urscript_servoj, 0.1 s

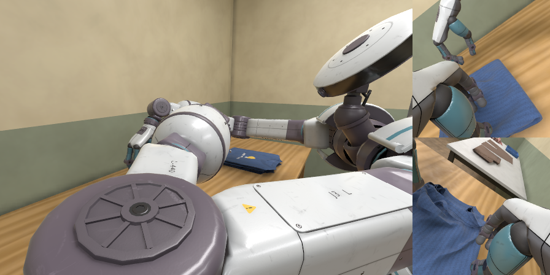R joints 118 35 -68 83 97 -72 -26, 848 -57 138, 0 0 -100, 31 95 0, 30, tips 21 33 153, 30 83 155, 6 84 155. L joints 131 43 -85 129 63 -81 70, 638 18 136, 0 0 -100, -95 31 0, 30, tips 22 -33 153, 30 -84 154, 5 -83 154. Torso joints 282. Base. Camera 394 612 454, 27 -93 -24, -96 -27 0
servoj([2.0575, 0.6048, -1.1909, 1.4513, 1.6910, -1.2605, -0.4570]) # right
rq_move(190) # right
set_thumb([0.021, 0.033, 0.153]) # right
set_index([0.030, 0.083, 0.155]) # right
set_middle([0.006, 0.084, 0.155]) # right
servoj([2.2811, 0.7476, -1.4861, 2.2497, 1.1025, -1.4086, 1.2279]) # left
rq_move(191) # left
set_thumb([0.022, -0.033, 0.153]) # left
set_index([0.030, -0.084, 0.154]) # left
set_middle([0.005, -0.083, 0.154]) # left
set_torso([0.282])
set_base([0.000, 0.000, 0.0000])

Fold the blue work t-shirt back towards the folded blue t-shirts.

servoj([2.0456, 0.6393, -1.1806, 1.4720, 1.7023, -1.2689, -0.4713]) # right
rq_move(189) # right
set_thumb([0.022, 0.032, 0.153]) # right
set_index([0.030, 0.084, 0.155]) # right
set_middle([0.006, 0.083, 0.154]) # right
servoj([2.2871, 0.6658, -1.4976, 2.2510, 1.0635, -1.5228, 1.4085]) # left
set_index([0.030, -0.083, 0.154]) # left
set_torso([0.283])
set_base([0.000, 0.000, 0.0005])
